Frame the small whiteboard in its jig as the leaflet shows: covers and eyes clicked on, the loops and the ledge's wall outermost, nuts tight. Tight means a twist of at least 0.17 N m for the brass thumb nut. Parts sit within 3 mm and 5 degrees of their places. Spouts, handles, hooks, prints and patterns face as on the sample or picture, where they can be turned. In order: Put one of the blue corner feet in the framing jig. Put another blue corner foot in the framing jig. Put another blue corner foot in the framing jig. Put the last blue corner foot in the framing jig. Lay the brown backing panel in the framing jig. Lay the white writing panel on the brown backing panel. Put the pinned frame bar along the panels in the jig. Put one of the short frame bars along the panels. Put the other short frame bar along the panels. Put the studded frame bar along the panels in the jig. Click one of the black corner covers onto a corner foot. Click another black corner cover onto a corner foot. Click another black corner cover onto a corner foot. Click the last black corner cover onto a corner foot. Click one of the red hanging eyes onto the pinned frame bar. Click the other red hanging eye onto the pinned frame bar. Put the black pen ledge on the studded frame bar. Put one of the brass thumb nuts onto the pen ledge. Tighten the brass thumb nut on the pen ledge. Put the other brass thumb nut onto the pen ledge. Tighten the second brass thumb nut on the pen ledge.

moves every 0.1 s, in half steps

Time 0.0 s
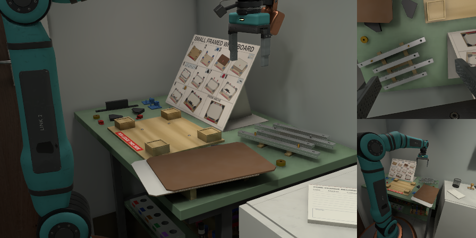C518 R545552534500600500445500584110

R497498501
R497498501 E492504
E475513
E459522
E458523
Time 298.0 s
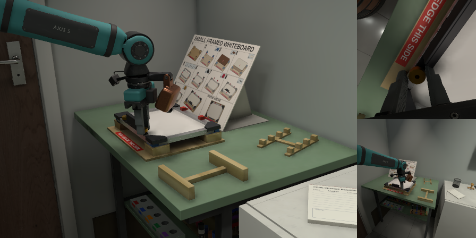C518 R471596529502600501522499597027

R498496501497356499500
R498496500498356498500
R500496500496356498500
R498498500497356497500
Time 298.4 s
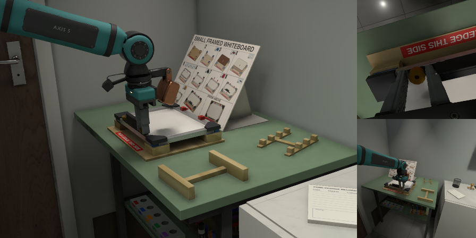C518 R471596530502600501449500586027

R498498499496356498500
R498498499498356499500
R499498499497356500500
R500498500497364499500
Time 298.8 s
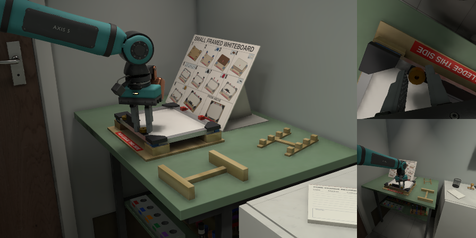C518 R471596529502600501407502536027

R498498501497398499500
hold
hold
hold
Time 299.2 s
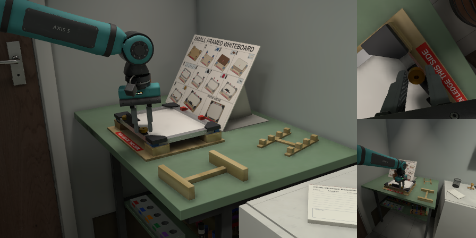C518 R471596530502600501400502492027

hold
hold
R498498498502544500473
R498498498502590500500
R498498498504628500500
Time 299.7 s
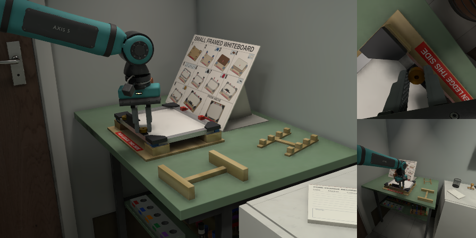C518 R471596530502600501400502508022

R498498500504646502500
R498498501502650501500
R497498499503652501500
R497498500503652500500
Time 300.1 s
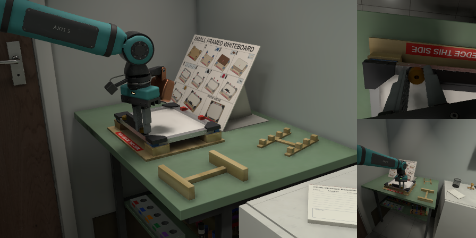C518 R471596530502600501427501569022

R498498499503650500500
R498498499502634501500
R498498499502616501500
R498498500500600502500
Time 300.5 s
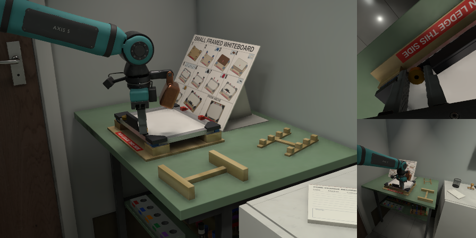C518 R471596530502600502502498600022

R498498498500592500500
R498498498500590502500
R498498499500588500500
R497498499501588502500
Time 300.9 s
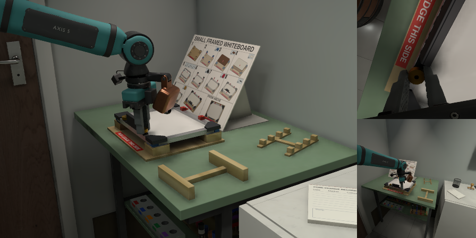C518 R471596530502600502549498587022

R497498499501588502500
R499498498501588502500
R499498499501588501500
R498498499502588501500
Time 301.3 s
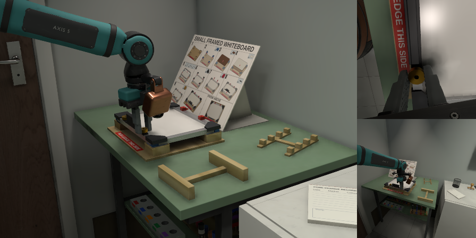C518 R471596530502600501579497561022

R498498499502588501500
R498498499502588501500
R498498499502586501500
R496498499501572502500
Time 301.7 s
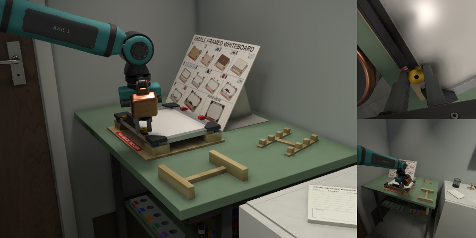C518 R471596530503600502599497513021

R496498499502556502500
R498498500500482500500
hold
hold
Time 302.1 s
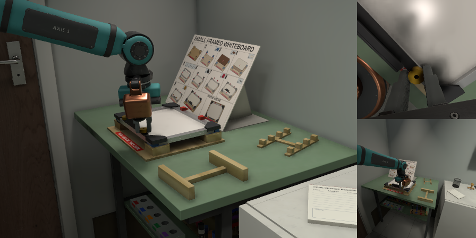C518 R471596530502600502600498504021

hold
hold
R498498500500512500500
R498498500500524500500
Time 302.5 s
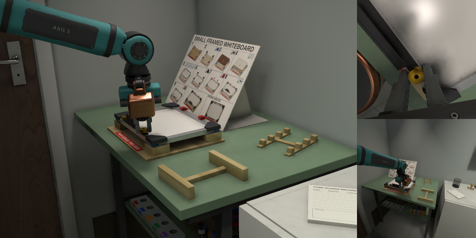C518 R471596530502600502599497510021

R498498500500526500500
hold
hold
hold
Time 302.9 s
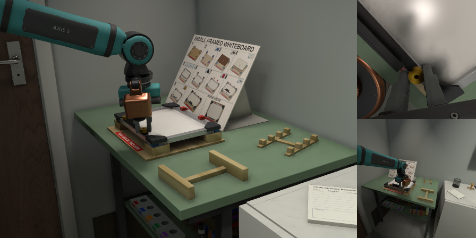C518 R471596530502600501600498500021

hold
hold
R498498500500502500510
R498498500500502500506
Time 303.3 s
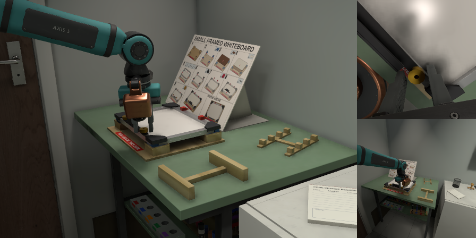C518 R471596530502600501600498499031

hold
hold
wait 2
R498482498500500500540
R498464498500500500540
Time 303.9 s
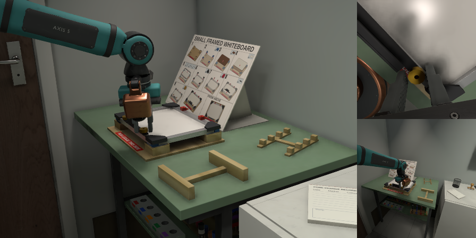C518 R471596530502600501600498499037

R498436498500500500533
R498412500
R498390500
R498378500
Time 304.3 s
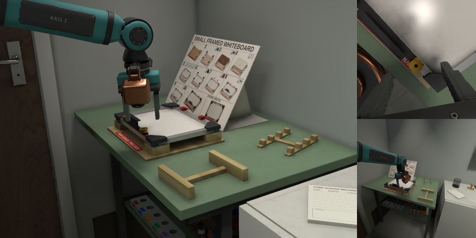C518 R471584530502600501600498499070

R498376500
R498384500
R498404500
R498428500
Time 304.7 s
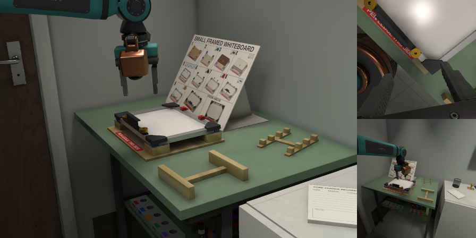C518 R471567530502600501600498499070

R498456500
hold
hold
hold
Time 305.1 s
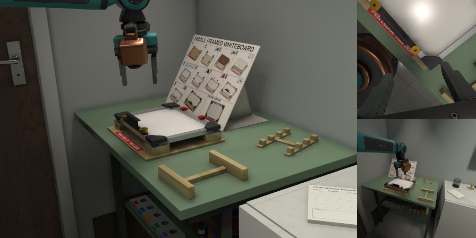C518 R471561530502600501600498499070

hold
hold
hold
hold
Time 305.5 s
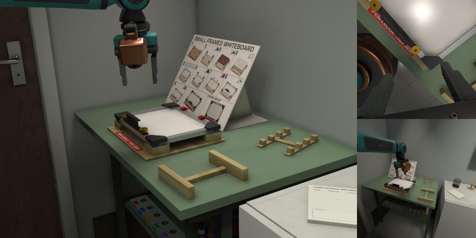C518 R471561530502600501600498499070

hold
hold
hold
hold
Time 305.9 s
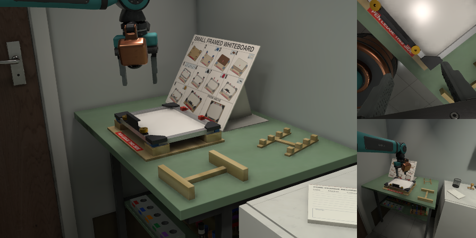C518 R471561530502600501600498499070

done
